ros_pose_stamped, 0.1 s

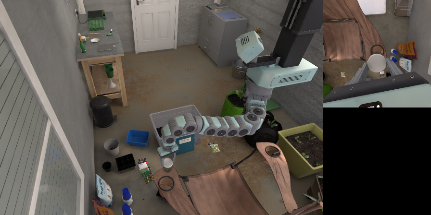R 715 133 946, 0 0 -100, 98 19 0, 60. Base. Camera 938 819 2032, -20 -72 -66, -96 26 0
pose: {position: {x: 0.7146, y: 0.1325, z: 0.9456}, orientation: {x: 0.638, y: 0.770, z: 0.001, w: 0.001}}
gripper: {position: 0.0603}
base: {forward: 0.0000, left: 0.0000, turn_left: 0.000}

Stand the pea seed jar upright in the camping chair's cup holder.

pose: {position: {x: 0.7146, y: 0.1325, z: 0.9226}, orientation: {x: 0.638, y: 0.770, z: 0.001, w: 0.000}}
gripper: {position: 0.0503}
base: {forward: 0.0000, left: -0.0002, turn_left: 0.000}
